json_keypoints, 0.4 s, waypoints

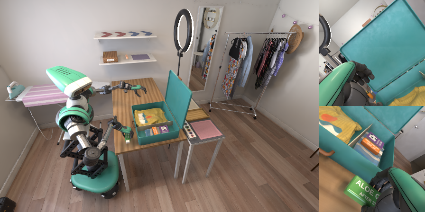R 397 -162 884, 1 0 -100, 100 -4 1, 39, tips 16 18 125, 21 72 125, 4 72 125, -12 71 122, -28 70 109. L 600 148 1115, 51 -2 -86, -86 4 -51, 53, tips 15 -13 124, 21 -81 125, 4 -81 125, -13 -81 121, -27 -83 109. Base. Camera 394 -1147 1895, 23 78 -58, 96 -27 2
{"right": {"points": [396.5, -161.5, 1003.8, 367.4, -160.4, 883.6, 426.7, -162.8, 883.9], "thumb": [15.7, 17.5, 124.8], "index": [21.2, 72.0, 125.4], "middle": [3.7, 71.7, 125.4], "ring": [-12.5, 70.7, 121.7], "little": [-27.5, 69.9, 109.1]}, "left": {"points": [539.1, 150.7, 1218.2, 568.5, 149.5, 1096.2, 631.4, 146.8, 1133.3], "thumb": [14.8, -12.6, 124.4], "index": [21.0, -80.6, 125.1], "middle": [3.7, -80.7, 125.4], "ring": [-12.6, -81.2, 121.4], "little": [-27.4, -83.1, 109.3]}, "base": [0.0, 0.0, 0.000]}

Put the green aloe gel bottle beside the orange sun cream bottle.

{"right": {"points": [397.4, -161.2, 1006.7, 375.6, -160.2, 886.6, 420.4, -162.0, 886.8], "thumb": [13.7, 32.5, 121.8], "index": [21.1, 64.1, 124.0], "middle": [3.8, 67.7, 124.3], "ring": [-12.2, 67.9, 121.1], "little": [-27.7, 69.5, 109.1]}, "left": {"points": [539.0, 150.6, 1218.2, 568.4, 149.4, 1096.3, 631.2, 146.7, 1133.3], "thumb": [14.8, -12.4, 124.4], "index": [21.0, -80.8, 125.1], "ring": [-12.6, -80.6, 121.4]}, "base": [0.1, 0.2, 0.000]}
